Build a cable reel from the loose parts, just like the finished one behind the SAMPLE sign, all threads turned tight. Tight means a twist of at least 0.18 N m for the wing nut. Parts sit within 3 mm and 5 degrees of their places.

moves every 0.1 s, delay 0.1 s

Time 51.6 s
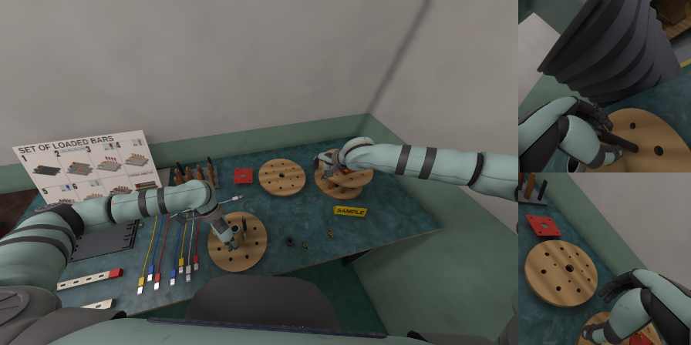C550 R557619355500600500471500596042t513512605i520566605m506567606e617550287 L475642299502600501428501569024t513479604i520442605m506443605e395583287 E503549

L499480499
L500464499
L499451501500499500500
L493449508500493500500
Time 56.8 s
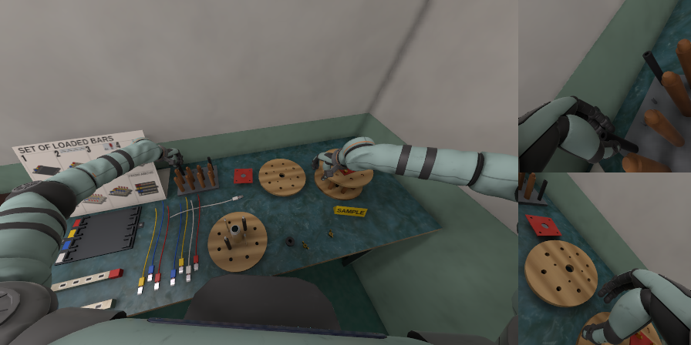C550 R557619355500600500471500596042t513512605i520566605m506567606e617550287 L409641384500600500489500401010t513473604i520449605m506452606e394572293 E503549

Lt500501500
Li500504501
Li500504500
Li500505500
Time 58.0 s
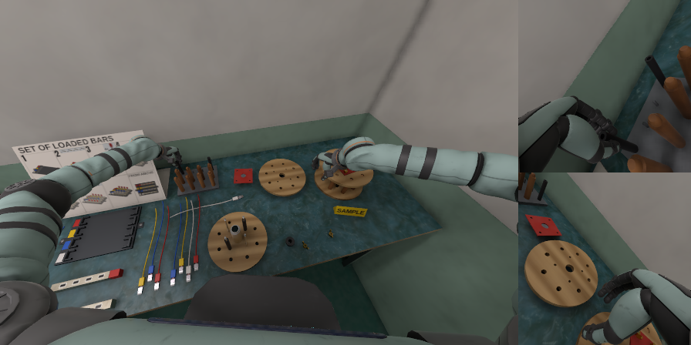C550 R557619355500600500471500596042t513512605i520566605m506567606e617550287 L409637384500600500489500401007t513472604i520455606m505452605e392569293 E503549

L511447488500504500500t501492498m500504499
L520452478500508500500i499504499
L531465467500513500500t501491498i499505499m500505498
L540479459499517500500t501491497
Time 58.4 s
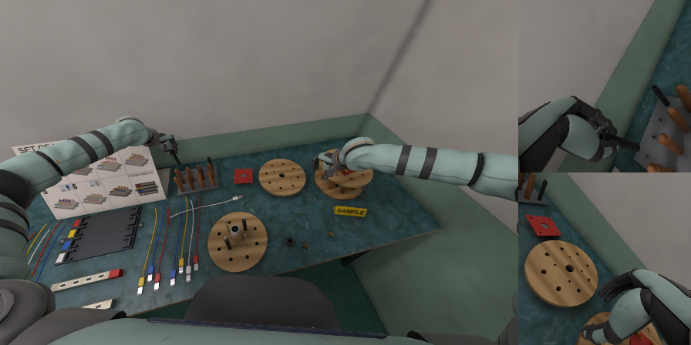C550 R557619355500600500471500596042t513512605i520566605m506567606e617550287 L413616380499600501483501401006t512472604i520455605m505452605e384557288 E503549

L544487455499519499500
L545490453499519499500i498505498
L544491452499519499500
L544491451499518500500
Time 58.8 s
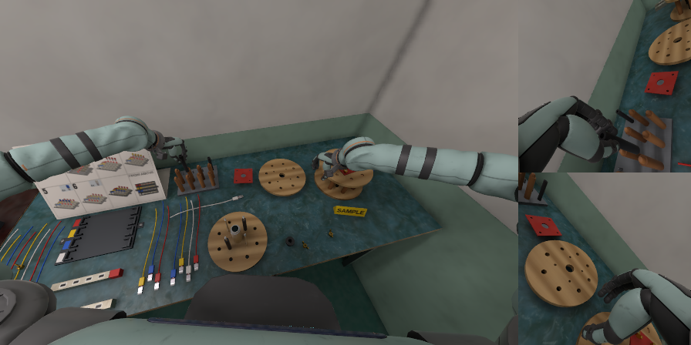C550 R557619355500600500471500596042t513512605i520566605m506567606e617550287 L431610362499600501458501409005t512472604i520455606m505452605e379552282 E503549

L543491451499518500500
L543491451499518499500
L542491450499518499500
L541491450499518499500
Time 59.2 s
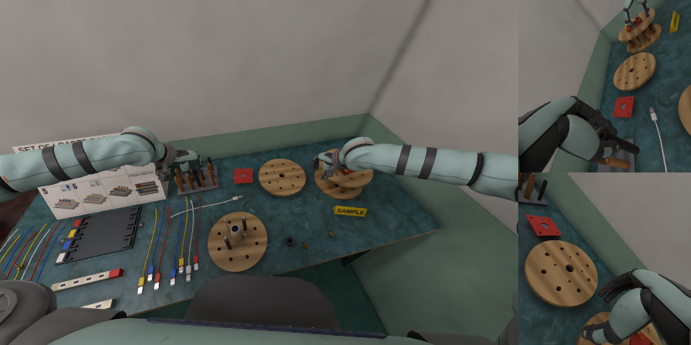C550 R557619355500600500471500596042t513512605i520566605m506567606e617550287 L450606341499600501436500423006t512472604i520455605m505452605e377550279 E503549

L540492451499517499500
L538496453499516500500
L529505463499512500500
L519513476499508499500
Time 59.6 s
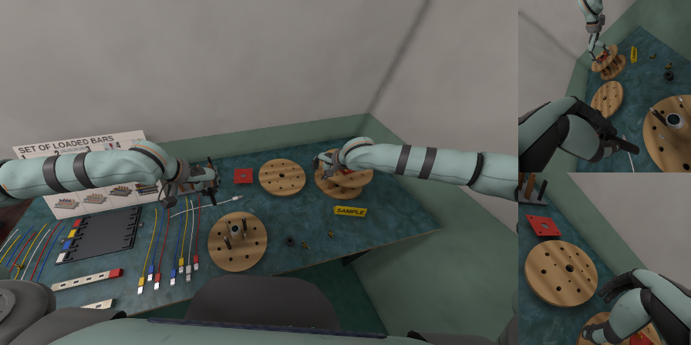C550 R557619355500600500471500596042t513512605i520566605m506567606e617550287 L467604320499600501419500442006t512472604i520455605m505452605e379552282 E503549

L510516488500504499500
L503516495t501494499i499503499m500504498
L500510498
hold
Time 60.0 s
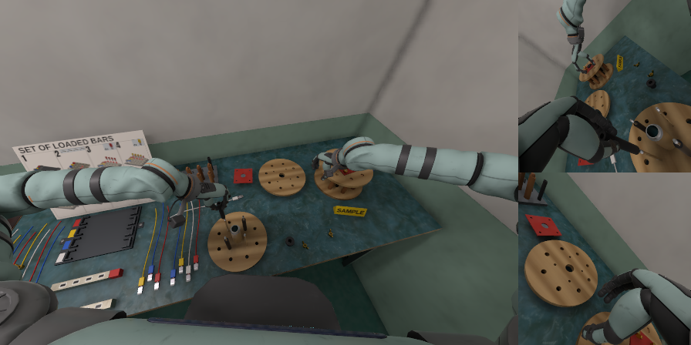C550 R557619355500600500471500596042t513512605i520566605m506567606e617550287 L472610314500600500415500448006t512472604i520455606m505452605e381558284 E503549

Lt501493498
hold
hold
L500501499
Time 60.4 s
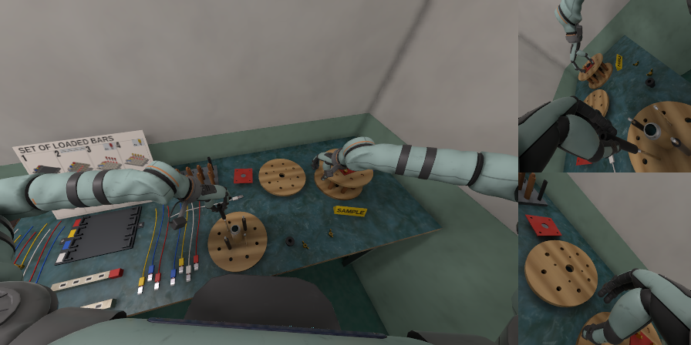C550 R557619355500600500471500596042t513512605i520566605m506567606e617550287 L472611314500600500415500448006t513472605i519455606m506452605e381559284 E503549

L501503499500501501500
L501505499
L500506499
L500506499
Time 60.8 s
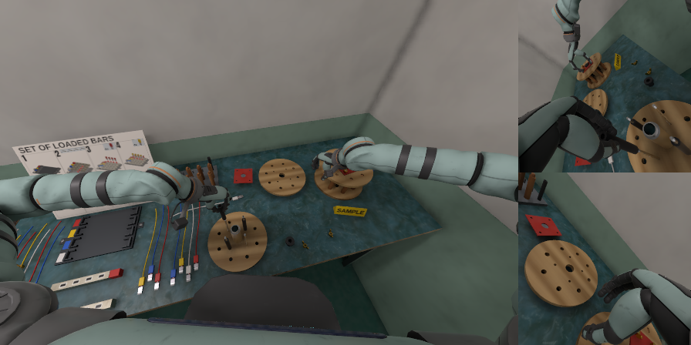C550 R557619355500600500471500596042t513512605i520566605m506567606e617550287 L472613314499600500414500449006t513472605i519455606m506452605e381560284 E503549

L500505499
hold
hold
hold
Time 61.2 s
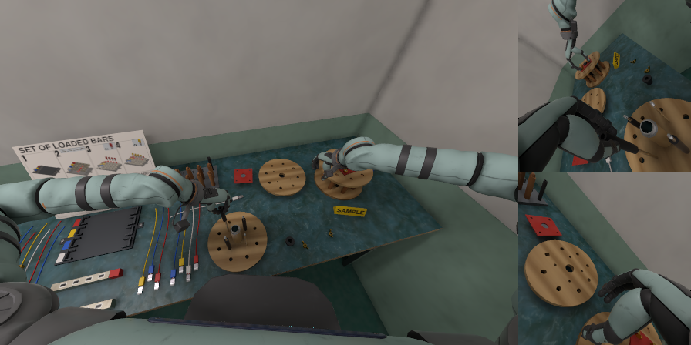C550 R557619355500600500471500596042t513512605i520566605m506567606e617550287 L472616314499600500414499449006t513472605i519455606m506452605e382562284 E503549

L500508499
L500519499
L500530499
L500537499
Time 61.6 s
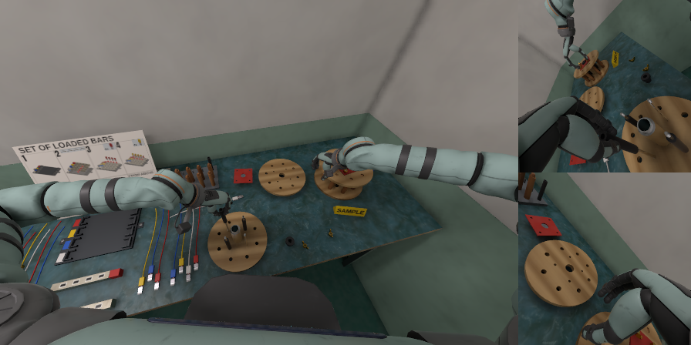C550 R557619355500600500471500596042t513512605i520566605m506567606e617550287 L472620314499600500414500449006t513472605i519455606m506452605e382565283 E503549

L500539498
L500536498t500491497i500504498m499504498
L500526498m499505498
L500514499t500490497i499505498
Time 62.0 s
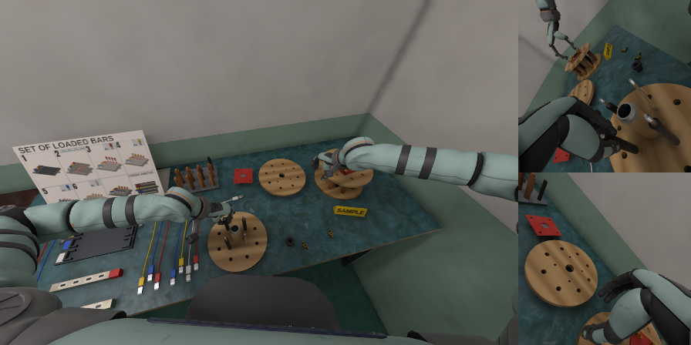C550 R557619355500600500471500596042t513512605i520566605m506567606e617550287 L472635314499600500414499449006t513472605i520455606m506452605e384576280 E503549

L500505499t500492498i499504499
Lt500494498i499503499m500504498
hold
hold
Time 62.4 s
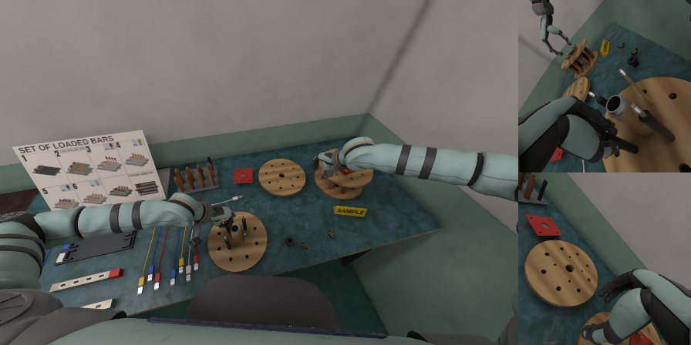C550 R557619355500600500471500596042t513512605i520566605m506567606e617550287 L472641314499600500414500449006t512472604i520455605m505452605e385578279 E503549

L500499499t500497499i500501499m500502499
Lt500499500i500500501m500500501
Lt500501500i500499500m500499500
Lt500501500i500498500m500498500
Lt500502500i500497499m500498499
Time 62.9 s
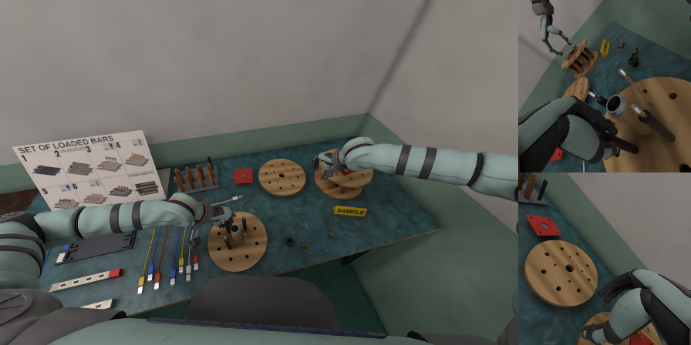C550 R557619355500600500471500596042t513512605i520566605m506567606e617550287 L472641314499600500414500449008t512473604i520454606m505451605e385578279 E503549

Lt500503500i500496500m500497500
Lt501507500i500489500m500492500
Lt501505500
Lt501503500
